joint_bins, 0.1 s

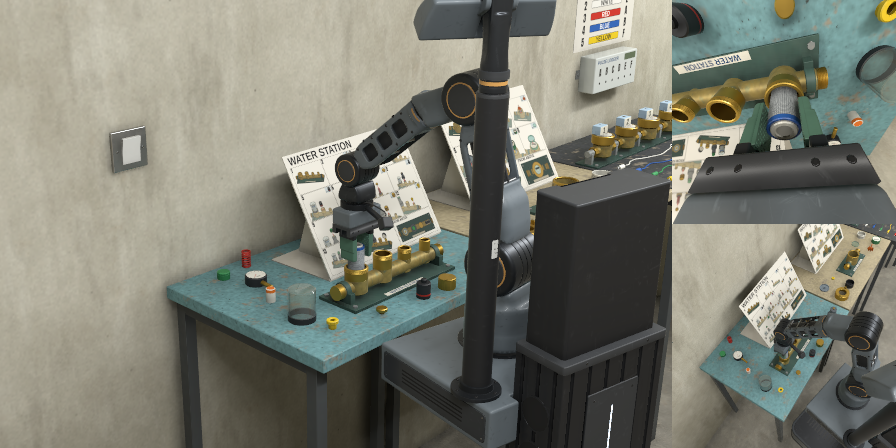R joints -15 8 122 0 49 3, 408 94 110, 0 0 -100, -20 98 0, 35. Torso joints 481. Camera -1162 1212 885, 78 -53 -35, -56 -83 0

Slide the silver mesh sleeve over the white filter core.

128 128 128 128 128 128 80 128
